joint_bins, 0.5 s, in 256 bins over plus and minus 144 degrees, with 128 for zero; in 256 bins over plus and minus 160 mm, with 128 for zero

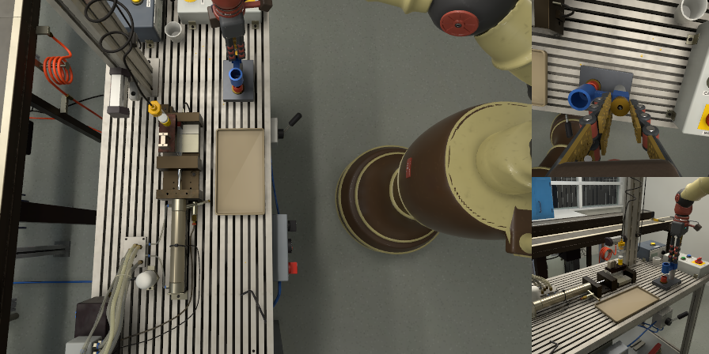R joints 16 40 18 59 0 62 -36, 757 -210 136, 1 -1 -100, 34 -94 1, 27. Torso joints 246. Camera 610 251 985, 2 -15 -99, -99 -14 0

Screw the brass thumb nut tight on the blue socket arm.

128 128 128 128 128 128 181 0 128
